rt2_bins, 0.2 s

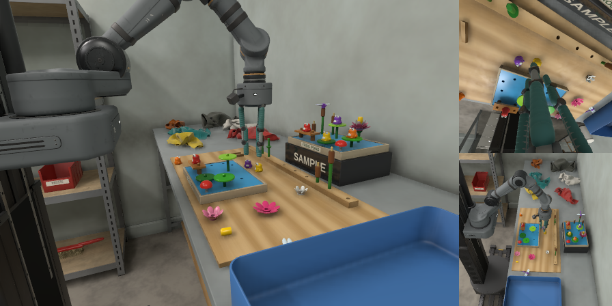R 526 96 78, -2 0 -100, 92 -38 -2, 35. Base. Camera 220 -595 279, 30 92 -26, 95 -32 -5

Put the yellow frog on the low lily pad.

0 136 126 116 128 129 127 185 128 128 128
